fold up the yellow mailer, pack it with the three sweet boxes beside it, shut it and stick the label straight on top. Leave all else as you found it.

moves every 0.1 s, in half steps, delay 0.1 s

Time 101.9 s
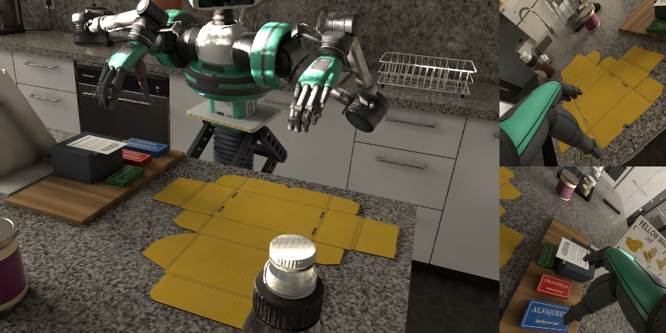C523 R434575519500600500446500416096t515488623i521606624m504606625r487607622l472604602e386546598 L538571488501600500555499584096t515512623i521394624m504394625r487393622l472396602e589583552

hold
B500502501
B501509504
B501518508
B502527511
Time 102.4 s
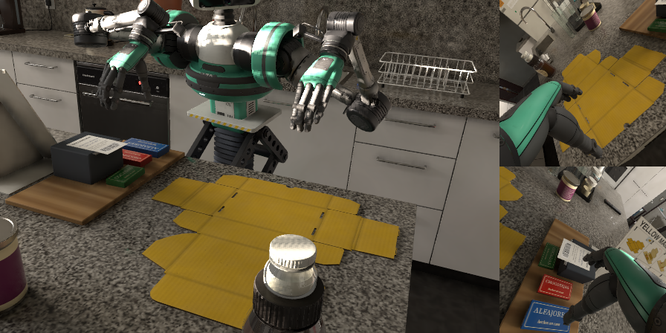C523 R436575518500600500446500416096t515488623i521606624m504606625r487607622l472604602e387546596 L540570487501600500554500584096t515512623i521394624m504394625r487393622l472396602e591583551

B502535514
B502543517
B502548520
B503552522
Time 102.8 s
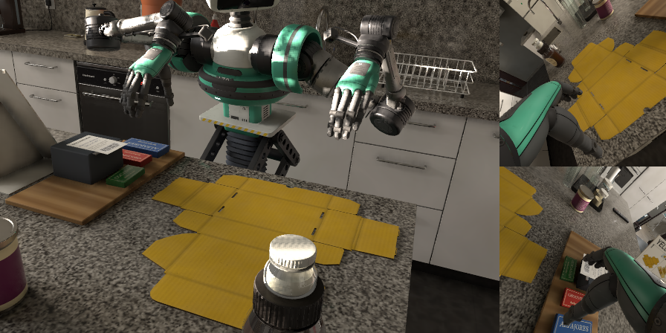C523 R455575506500600500450500413096t515488623i521606624m504606625r487607622l472604602e400546583 L561571480501600500550499586096t515512623i521394624m504394625r487393622l472396602e606583547

B503554523
B503556524
B503556524
B503555523
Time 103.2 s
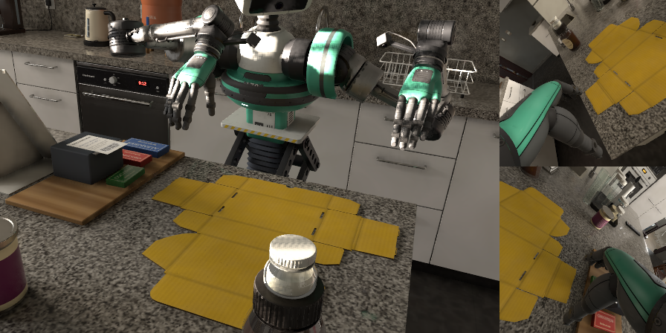C523 R483575489500600500457500410096t515488623i521606624m504606625r487607622l472604602e423546564 L591571471501600500544499590096t515512623i521394624m504394625r487393622l472396602e630583541

B502552522
B502547520
B502541517
B502534514
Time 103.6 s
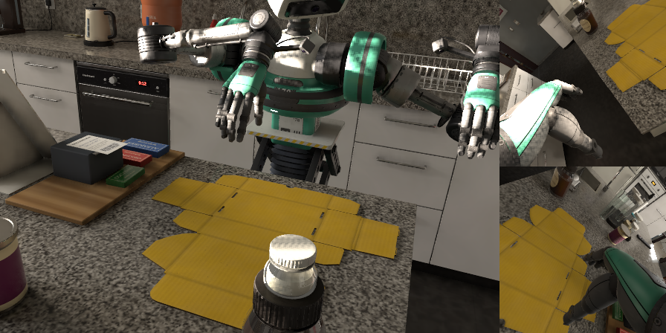C523 R510575476499600501462500407096t515488623i521606624m504606625r487607622l472604602e446546546 L619571465500600500538500592096t515512623i521394624m504394625r487393622l472396602e654583538

B502526511
B502517508
B501508504
hold
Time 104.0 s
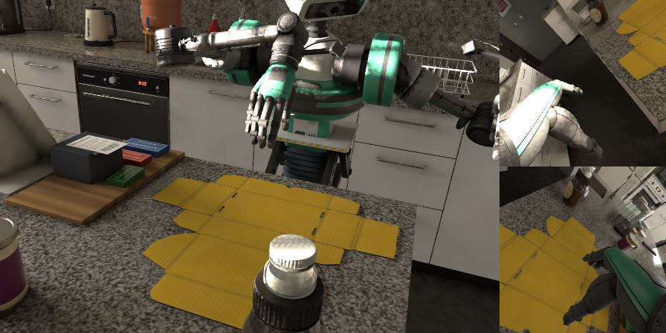C523 R523575471499600501465500406096t515488623i521606624m504606625r487607622l472604602e458545537 L632571462500600500535500594096t515512623i521394624m504394625r487393622l472396602e667583536

L494496503
hold
hold
hold
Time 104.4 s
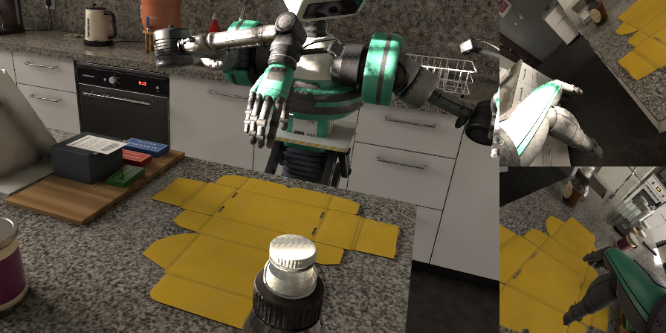C523 R522575471500600500465500406096t515488623i521606624m504606625r487607622l472604602e459546537 L631571463501600500535500594096t515512623i521394624m504394625r487393622l472396602e667583536

hold
hold
hold
hold
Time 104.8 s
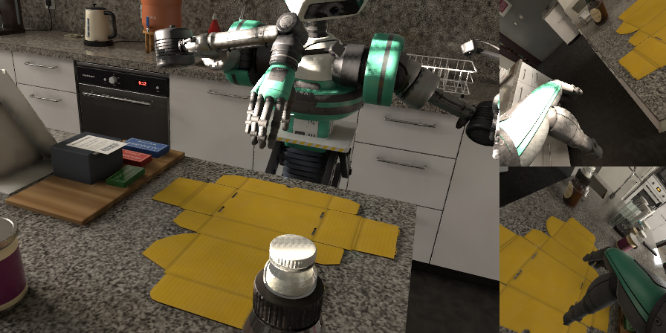C523 R522575471500600500465500406096t515488623i521606624m504606625r487607622l472604602e459546537 L631571463501600500535499594096t515512623i521394624m504394625r487393622l472396602e667583536

hold
Lm500503500
Li498500500m500520498r500513502l500503502
Li496500500m500547483r501546492l502524507
Li495500500m502556459r502561468l506556494
Lm502540454r502550450l507561465
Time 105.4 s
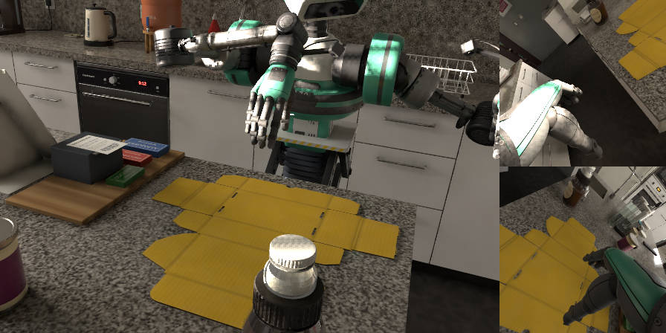C523 R522575471500600500465500406096t515488623i521606624m504606625r487607622l472604602e459546537 L631571463501600500535499594091t515512623i519394624m504417622r488411623l472402606e667583536

Li498500500m502516467r501521456l504539454
Lr501505475l502510464
Lm500501496l500500488
Lr501500496l501500498
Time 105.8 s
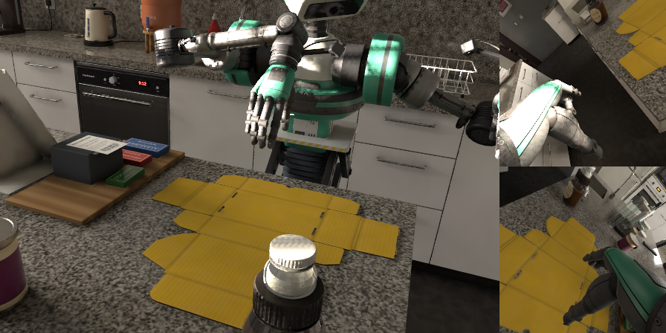C523 R522575471500600500465500406096t515488623i521606624m504606625r487607622l472604602e459546537 L631571463501600500535499594071t515512623i516395624m506456576r489460570l478462565e667583536

Rm500497500 Lm500500499r500500498l501500498
Ri498500500m500480498r500487501l500497502 Ll501500498
Ri496500500m501453483r500460494l502476507
Ri495500500m502444459r502439468l506444494 Ll500500499
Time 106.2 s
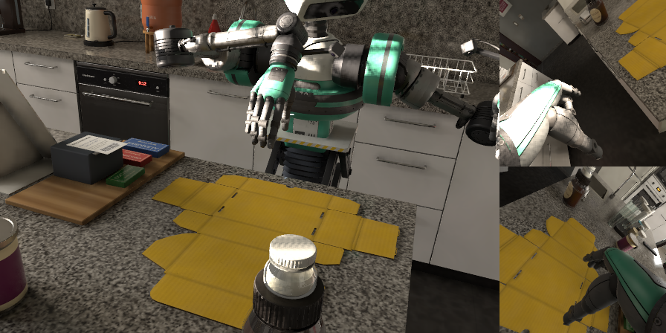C523 R522575471500600500465500406096t515488623i520606624m504594625r487599622l472602603e459546537 L631571463501600500535499594072t515512623i516395624m506456574r490460566l479462561e667583536

Rm502460454r503449451l507439465
Ri498500500m501484467r502475452l504461454
Rm501497486r501495473l502490464 Ll500499499
Rl500500488
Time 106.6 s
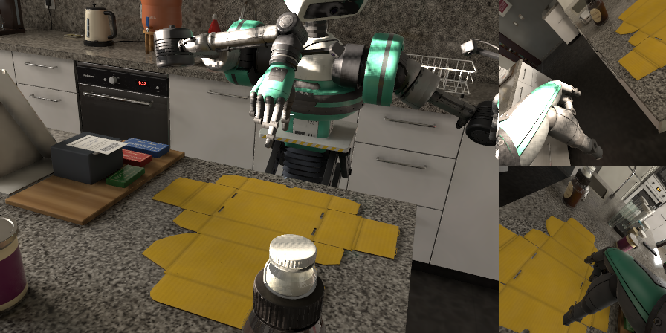C523 R522575471500600500465500406071t515488623i516604624m506544577r490540571l478537569e459546537 L631571463501600500535499594072t515512623i516395624m506456574r490460566l479462560e667583536

Rl501500497
Rm500500499l501500498
R503504504502498496500
R508510506505498494500
R512516511509496491500e497504501
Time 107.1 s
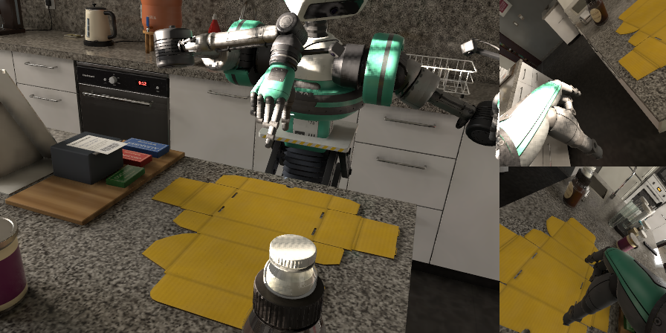C523 R523576471501600501466501406072t515488623i516605624m506544574r490540566l479538561e458546537 L631571463501600500535499594072t515512623i516395624m506456574r490460566l479461560e667583536

R518520514514494487500l500501499e497506501
R524524519516492481500e494510503
R530528525518492478500e491514504
R533528531521492473500e491514504
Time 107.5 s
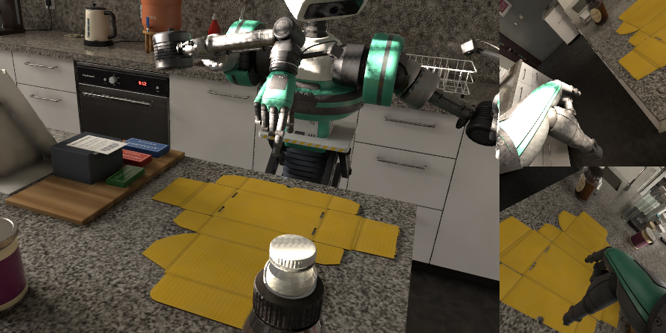C523 R527580475510599511470513405072t515488623i516605624m506544574r490540566l479539560e458548537 L631571463501600500535500594072t515512623i516395624m506456574r490460566l479461560e667583536

R538528536526490468500e491518504
R543524538527490465500e490520506
R549520544530492459500e490522506
R552512547533494454500e486524509
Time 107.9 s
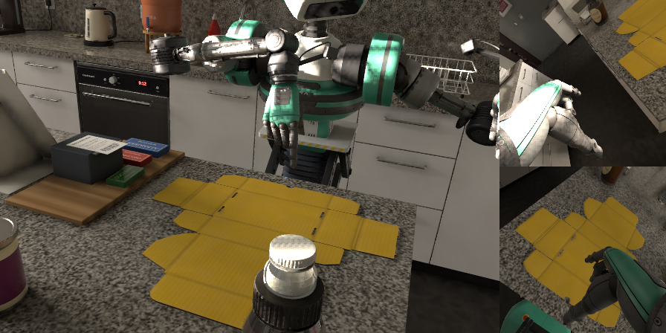C523 R536586483530591529482535408072t515488623i516605624m506544574r490540566l479539560e456551539 L631571463501600500535500594072t515512623i516395624m506456574r490460566l479461560e667583536

R553502550535496450500e486526510
R554490548537498447500e486528510
R553476546541502443500e484528514
R548464538543506439500e486530513
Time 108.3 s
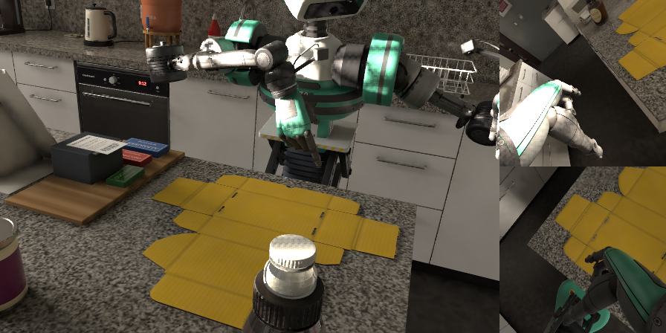C523 R549585494557564551502561420072t515488623i516605624m506544574r490540566l479539560e453557541 L631571463501600500535499594072t515512623i516395624m506456574r490460566l479461560e667583536

R542450528544512437500e485532517
R535438516547516436500e485534517
R522428500550522434500e486534518
R508420484555526434500e484530521
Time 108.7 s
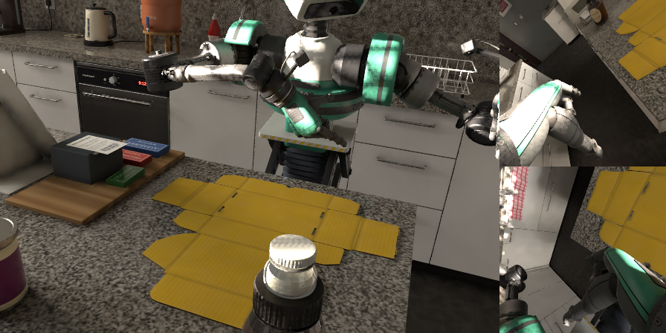C523 R559573501580514558529576442072t515488623i516605624m506544574r490540566l479539560e450563544 L631571463501600500535499594072t515512623i516395624m506456574r490460566l479461560e667583536

R494414468560530437500e484528523
R479414453565534437500e484526523
R463416440571536438500e483524525
R447422429576536440500e482522527
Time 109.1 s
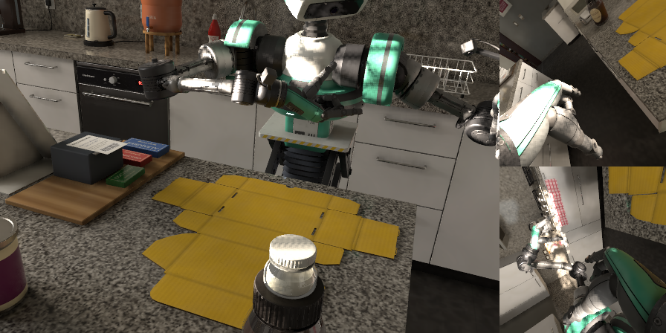C523 R559553493583453532556576467072t515488623i516605624m506544574r490540566l479539560e446569548 L631571463501600500535499594072t515512623i516395624m506456574r490460566l479461560e667583536

R437434426582532441500e483518527
R431448425586528443500e483514527
R426464430589524445500e482510527
R427488437594520445500e481510528
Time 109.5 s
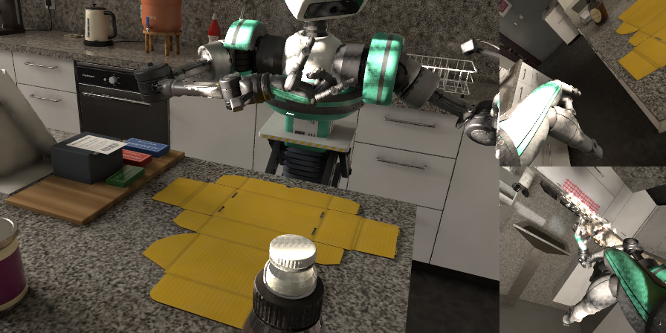C523 R545537475556421474580559492072t515488623i516605624m506544574r490540566l479539560e442572554 L631571463501600500535500594072t515512623i516395624m506456574r490460566l479461560e667582536

R432508449595514448500
R439526461596510451500
R446544474597508452500
R451558486596508455500e485506528
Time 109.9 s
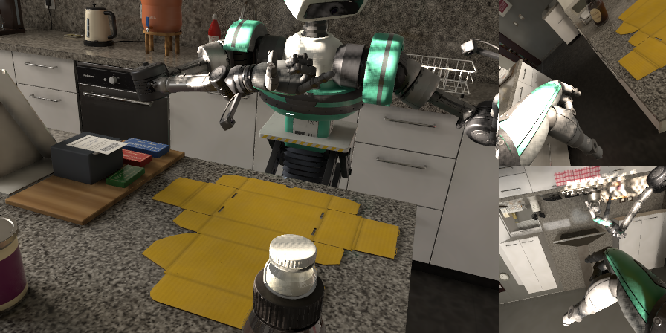C523 R529539461523446419597522512072t515488623i516605624m506544574r490540566l479539560e439573560 L631571463501600500535499594072t515512623i516395624m506456574r490460566l479461560e667583536

R454572497596508460500e485508528
R456584511598508463500e488508528
R456588524596510467500e490508528
R455584535590510475500e490506528
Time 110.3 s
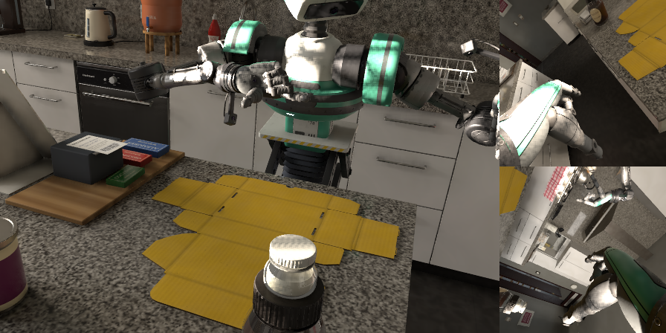C523 R518557460509510401598483508072t515488623i516605624m506544574r490540566l479539560e435574566 L631571463501600500535499594072t515512623i516395624m506456574r490460566l479461560e667583536

R453578543582508482500e492506525
R454568548575508485500e493508521
R457558552569506489500e494506520
R460546556561504491500e495506518
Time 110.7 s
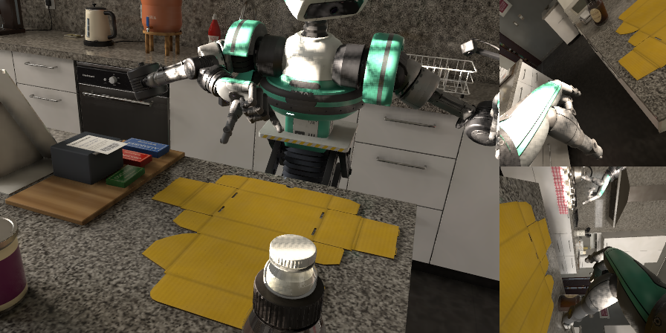C523 R509576470509565425594469485072t515488623i516605624m506544574r490540566l479539560e433576572 L631571463501600500535499594072t515512623i516395624m506456574r490460566l479461560e667583536

R461536557555504495500e496504516
R464530556550502495500e497504514
R467522555545500496500e498504512
R470516552539498498500e497504510
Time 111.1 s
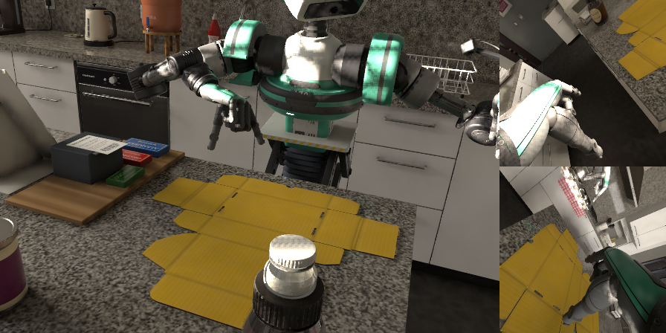C523 R500586483513590458592473471072t515488623i516605624m506544574r490540566l479539560e432577576 L631571463501600500535500594072t515512623i516395624m506456574r490460566l479461560e667583536

R476510546535498498500e498502508
R481508542529498497500e498502508
R483504536523498499500e498500508
R485502528519498499500e500502504
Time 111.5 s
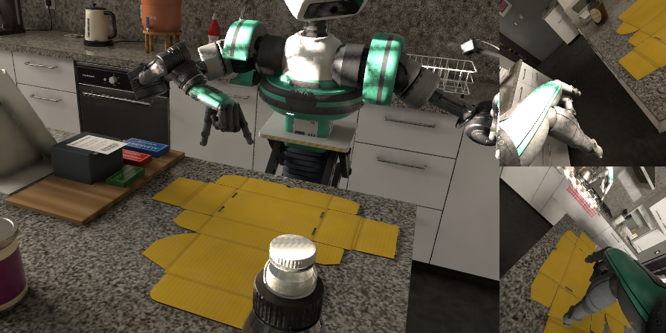C523 R495589495515597482592479466072t515488623i516605624m506544574r490540566l479539560e432578579 L631571463501600500535500594072t515512623i516395624m506456574r490460566l479461560e667583536

R489500521514498498500e499500502
R493502514509498500500e499500502
R497500505504500500500
hold
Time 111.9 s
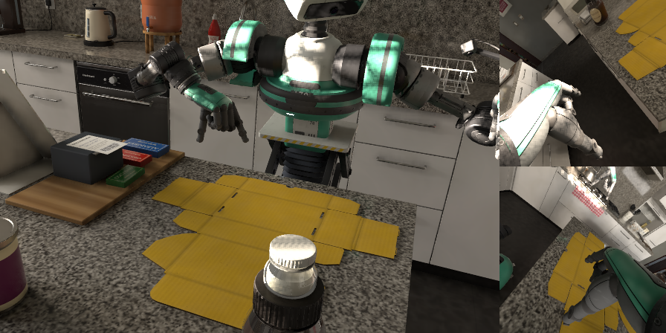C523 R493590500516598493592482465072t515488623i516605624m506544574r490540566l479539560e431578580 L631571463501600500535499594072t515512623i516395624m506456574r490460566l479461560e667583536

hold
hold
R500502500t500505501i500496501 L486504502499510502500t500495501i500504501
R500506500t500510501i500490501 L470508505499522502500t500490501i500510501
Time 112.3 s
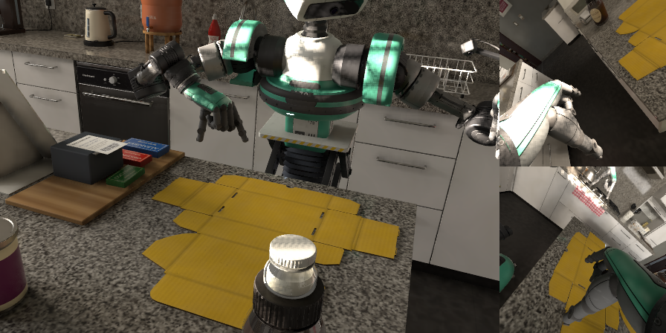C523 R493590500516598494592482465072t515488623i516605624m506544574r490540566l479539560e431578580 L631571463501600500536500593072t515512623i516395624m506456574r490460566l479461560e667583536

R500510500t500511501i500489501 L459512506498530504500t500489501i500511501
R500512500t500511500i499487497 L452514506497534505500t500489500i499513497
R500514500t500511495i499487489 L449514507497538505500t500489495i499513489
R500516500t500512488i501486483 L449512507497538505500t500488488i501514483
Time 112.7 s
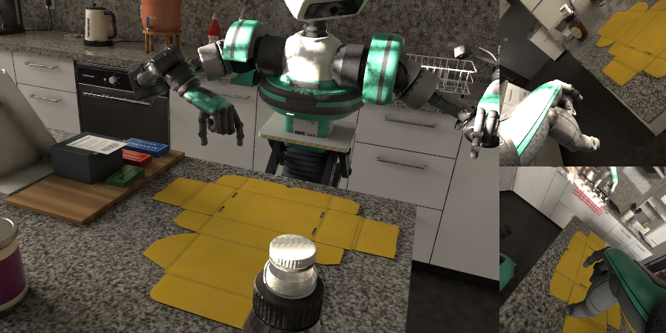C523 R493592500516598494592482465050t515501624i515589624m506544574r490540566l479539560e431579581 L621574464498600499557502582050t515499624i515411624m506456574r490460566l479461560e666584536

R500518500499500502500t500512483i501489486 L449510507497538505500t500488483i501511486
R500518500t501509487i502490493 L449508507497538505500t501491487i502510493
R500520500t501511492i500497498 L449506507497538505500t501489492i500503498
R500522500i501495499 L449506507499538506500t501491497i501505499
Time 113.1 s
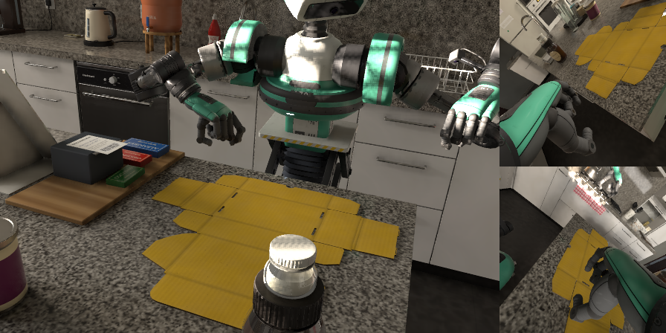C523 R493596500516599493592483465028t516516608i517574608m506544574r490540566l479539560e432580582 L610576466494600499578505562028t516484608i517426608m506456574r490460566l479461560e666584534

R500522500t500502499i501496499 L449506507499538506500t500498499i501504499r500500499e505474487
R500522500t500504499i502490497m500500498r500500498l500500498 L449506507497538505500t500496499i502510497m500500497r500499498l500500498
R500522500t500501500i500499500m500499500r500500499l500499500 L449504507497536505500t500499500i500501500m501500500r500499500l501500500
R500520500t500502500m500500501r500500501 L450504505497536505500m500500501r500500501
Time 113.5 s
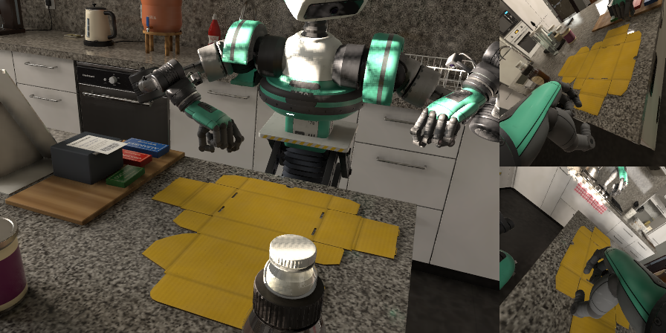C523 R493601500516599494592483465018t516523606i518567606m506544573r490540565l479539559e432581583 L599577467491600500592509537017t517477606i518433606m506456573r490460565l478461559e667578531

R500518500m500500501r500500501l500500501 L448506504497538505500l500500501
R500518500 L447506506497538505500
R500516500 L449510507497538505500e510392489
R502514501 L453516505497538505500e501352494
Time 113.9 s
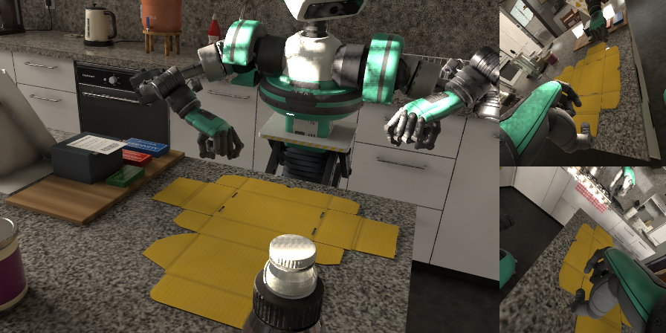C523 R493605500516599494592483465018t516524606i517570607m506544574r490540566l478539560e432582584 L587579469488599502599512510018t517477606i517430607m506456575r490460566l478461560e668567526

R502514501 L453534503495536504500e481362484
R500514500 L452550502495536504500e465400468
R500512500 L446566504497538505500
R500510500 L449578503498536504500e452472441
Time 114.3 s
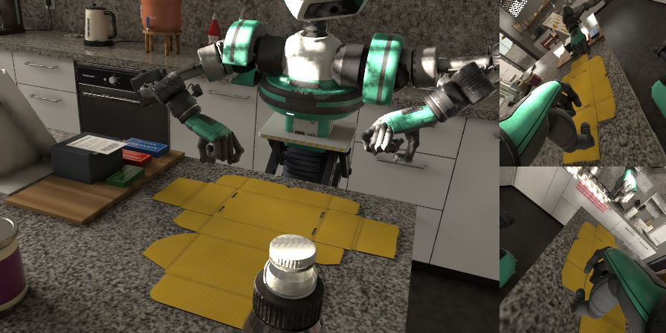C523 R493608500516599493592483465018t516524606i517570607m506544574r490540566l478539560e432583584 L577587470485599504597515481018t517477606i517430607m506456575r490460566l478461560e664539523

R500508500 L462588503498526504500e463504449
R500506500 L478590504498516504500e476524460
R502506501 L489576503e490528477
R502504501 L496554503e496524487
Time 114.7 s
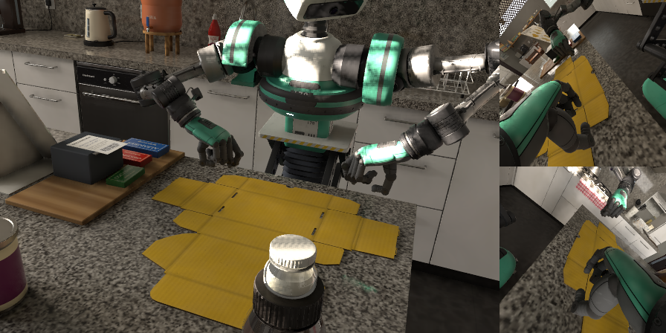C523 R493610500516599493592483465018t516524606i517570607m506544574r490540566l478539560e432584585 L569606471484598507592517465018t517477606i517430607m506456575r490460566l478461560e656537512

L501528503
R500500500
L500500500
hold
R500502500 L500502500
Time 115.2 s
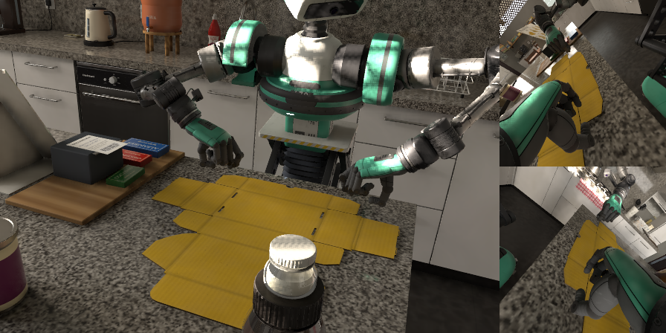C523 R493611500516599493592483465018t516524606i517570607m506544574r490540566l478539560e433584585 L569611471483598506592518465018t517477606i517430607m506456575r490460566l478461560e656540510

R501516498 L499514502
R503530499 L498528504
R504534497 L498534504
R502530496 L498530504
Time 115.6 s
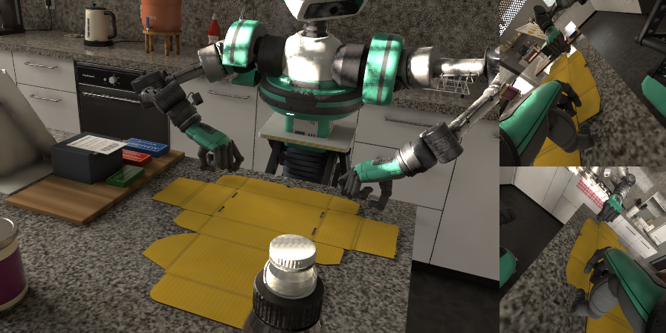C523 R493614500516599494592483465018t516524606i517570607m506544574r490540566l478539560e433585585 L569614471483598506592518465018t517477606i517430607m506456575r490460566l478461560e655541509

R501518498 L499518502
R502506501 L501508503t500500501
hold
Rt501500501
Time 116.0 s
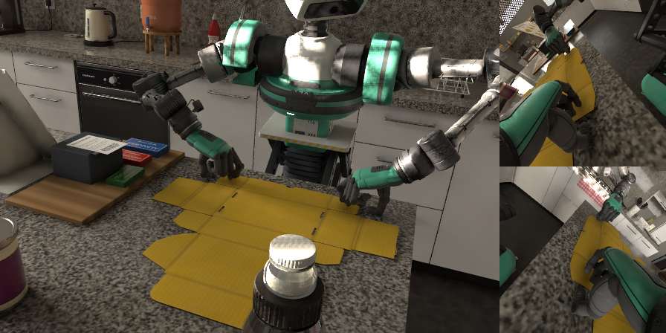C523 R494617499515599493592483465018t516524605i517570607m506544574r490540566l478539560e434586585 L569617472483598506592517465018t516476605i517430607m506456575r490460566l478461560e654541508

R503506499 L496506503
R514504494t502499502 L485504508t502501502
R528502490 L472502510
R521502491 L478502507
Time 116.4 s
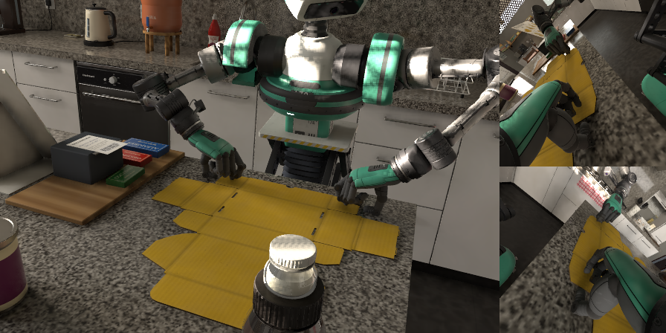C523 R495617499515599493592483465018t517524606i517570607m506544574r490540566l478539560e434587584 L567617473484598506592517465018t517476606i517430607m506456575r490460566l478461560e654541508

L492502503
R504500500 L496498503
R504494500 L496492503t500499501
R505488498t500502500 L497488501
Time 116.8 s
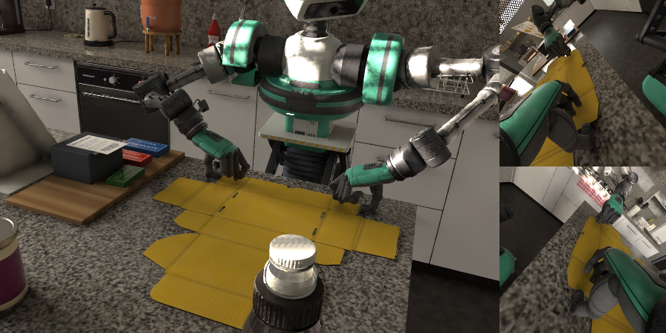C523 R497617498515599493592483465020t518522607i517570607m506544574r490540566l478539560e435587583 L565617473484598506592517465020t518478608i517430607m506456575r490460566l478461560e653540507

R505484498 L497484501500500500500t500497499
R504480500 L496480503
R505478498t499504498 L493478505t499496498
R511478497 L490478506t499495498
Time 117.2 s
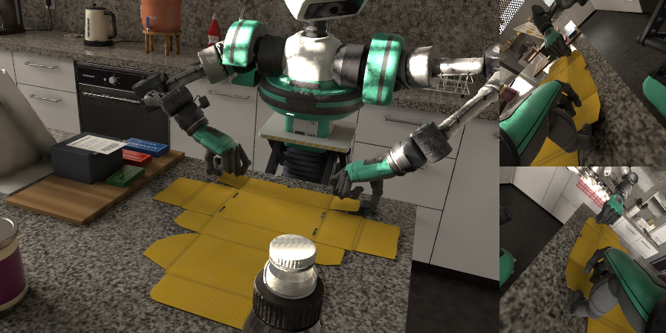C523 R498614498515599493592483465021t518521608i517570607m506544574r490540566l478539560e434587582 L565614473484599506592517465021t518479608i517430607m506456575r490460566l478461560e653540508

R513478496t499505498 L486478506
R522478493t499506497 L480480508t500494498
R528480490t499507497 L474480511t499493497e496500495
R535486489 L466484514t499491497e491502491
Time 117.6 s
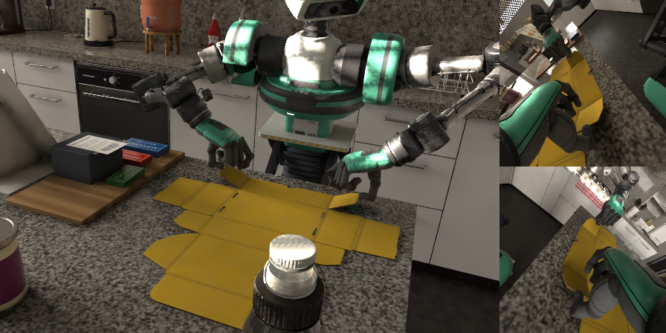C523 R500609497515599493592484464022t517520607i517570607m506544574r490540566l478539560e435586580 L563609474484599505592517465022t517481607i517430607m506456575r490460566l478461560e653538508

R541492485501498498500t499508498 L460492515
R545500483t500508499 L456500515t500491499
R544508480502498496500 L454508514504502502500
R542514479499500488500t502503503 L458512512506502510500t501496502
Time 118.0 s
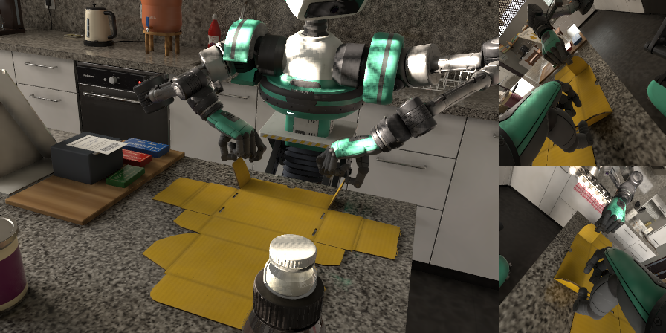C523 R507603495515599492592483465014t515528602i517570607m506544574r490540566l478539560e437586573 L555603477484599505592517465013t516471602i517430607m506456575r490460566l478461560e651536507

R539514482497500480500t503498505e510520498 L463512510510500519500t501502504
R535510484492500476500t502494506 L466508509511500526500t500505504
R531498489489500474500t501495503 L471500512508500527500t500505503
R528502494488500471500t500495502 L475504514510500528500t500505502
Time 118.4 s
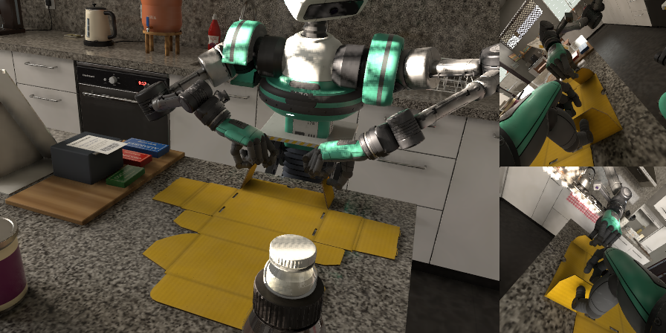C523 R515605491529595489589469466015t517527606i517570607m506544574r490540566l478539560e439590571 L547605480471595511589531466014t517472605i517430607m506456575r490460566l478461560e649540504

R524508492489500469500e508520515 L476508512510500528500t500504502e507552495
R520514492489500469500t500498501e518538523 L485508508509500523500e511552501
R515514492488500471500t500499500e524546524 Le508530502
R511510497491500482500 L499502502t501501500
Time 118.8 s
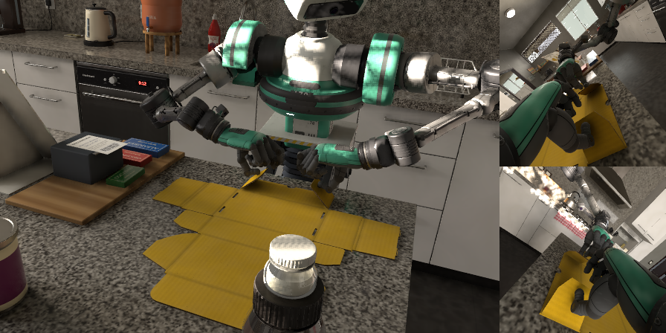C523 R521607489549585482580448470019t517523608i517570607m506544574r490540566l478539560e442596575 L542606482455588517582548469018t517476608i517430607m506456575r490460566l478461560e651549504

Rt500500499
Lt501501499
Rt500500499 L500500500t500500499
hold
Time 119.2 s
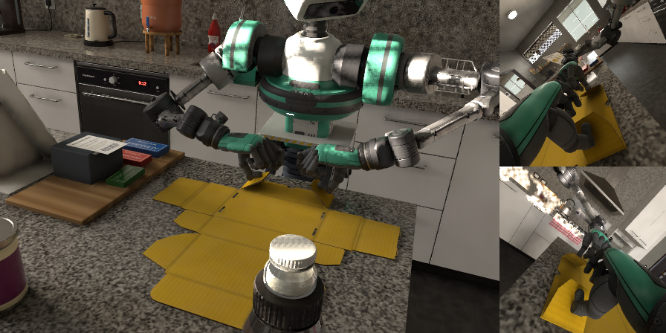C523 R522607489553582479577443471019t517523607i517570607m506544574r490540566l478539560e444600577 L542606482455587517582549469019t517477607i517430607m506456575r490460566l478461560e651550504

hold
Rt499501499 Lt500499500
hold
R504502500t499501500 L497506501
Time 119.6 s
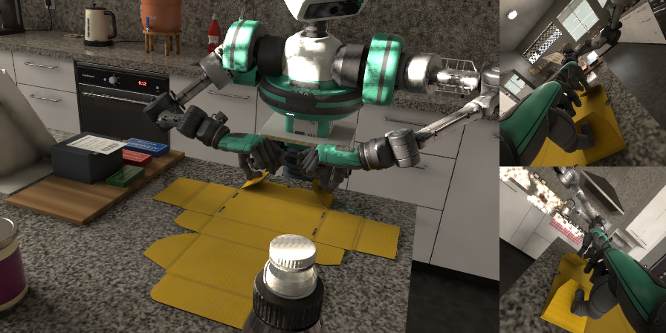C523 R522607489553582479577443471019t517523606i517570607m506544574r490540566l478539560e444600577 L542606482455587517582549469019t517477607i517430607m506456575r490460566l478461560e651550504

R507506499 L495510502499500497500t500499499
R508508497501500498500 L489514503498500495500
R506510497499500497500 L487518504497500496500
R505510498499500497500t501500500 L488518505497500496500
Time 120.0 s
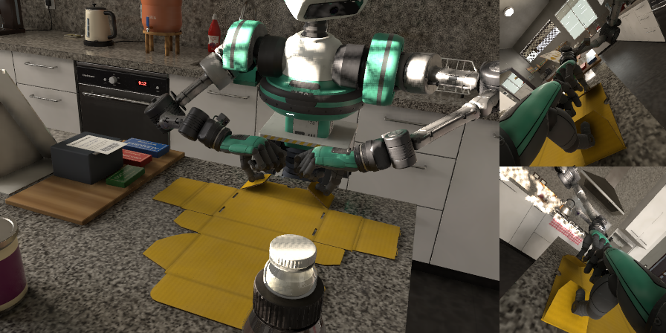C523 R523608488554582479577443471018t516524606i517570607m506544574r490540566l478539560e445601577 L541608483457589517583546469018t517476606i517430607m506456575r490460566l478461560e650550503

R505510498 L491516504t499500501
R503506499
R500502500 L500502500
R495494502 L506492497499500497500
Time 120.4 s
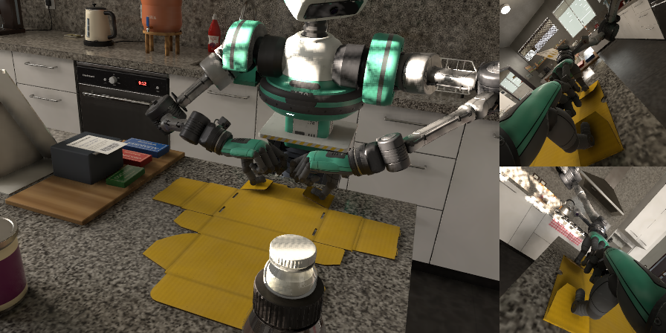C523 R524610488554581479576442471018t517524606i517570607m506544574r490540566l478539560e446602577 L539611483458589516583545468018t517476606i517430607m506456575r490460566l478461560e648550501

R488488505501500503500 L512486495
R485480508502500505500 L516480495499500497500
R480478508502500505500t500500501 L522476493498500495500
R475478509503500508500 L531478489497500492500
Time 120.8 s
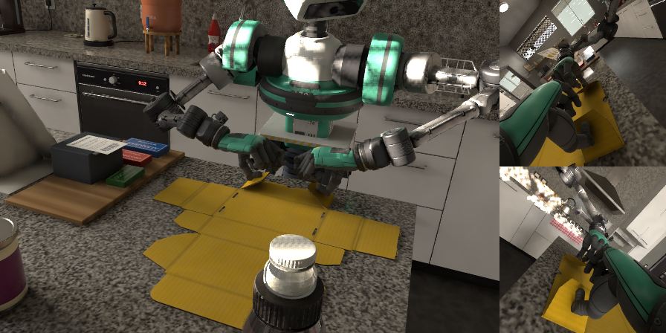C523 R521607489552583480578444471018t517524606i517570607m506544574r490540566l478539560e444600577 L542607482460590515584543468018t516476606i517430607m506456575r490460566l478461560e650549503

R468480513504500509500 L536482487497500492500t501501500
R466484514505500512500 L540482485497500489500
R463486515504500513500 L540482485497500489500
R463482515504500513500 L539480486497500489500
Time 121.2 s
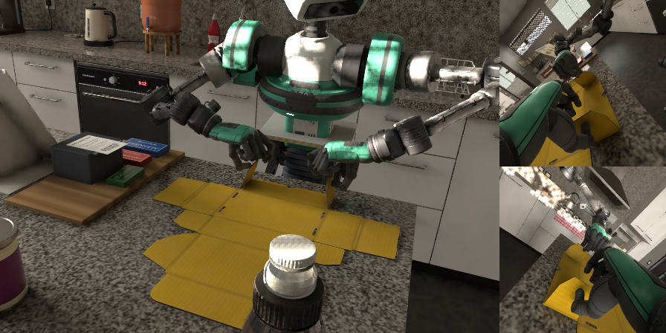C523 R514603492546587482582451469018t517524607i517570607m506544574r490540566l478539560e440596579 L550603479466593513587536467018t517477606i517430607m506456575r490460566l478461560e653547506

R465480516507500513500t500500499 L538476488495500488500
R466476514506500514500 L536472487496500487500
R469472511506500514500 L532470487496500487500
R471470508506500514500 L526466484497500489500
